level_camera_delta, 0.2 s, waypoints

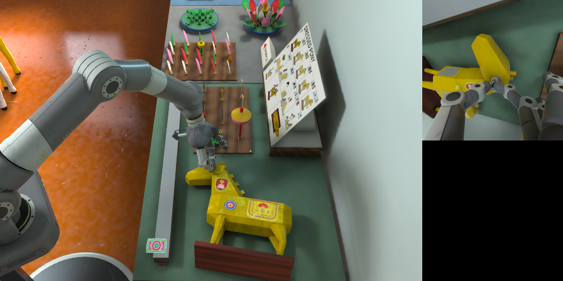R -12 1182 850, 27 90 -34, 24 28 93, 4, tips 0 -15 175, 30 107 170, 0 12 177, -30 107 170. Base. Camera 1266, -1 78 63, 100 1 0

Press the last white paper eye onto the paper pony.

R500497496499500500496t500504498i500500500m500495499r500500500 B500500500
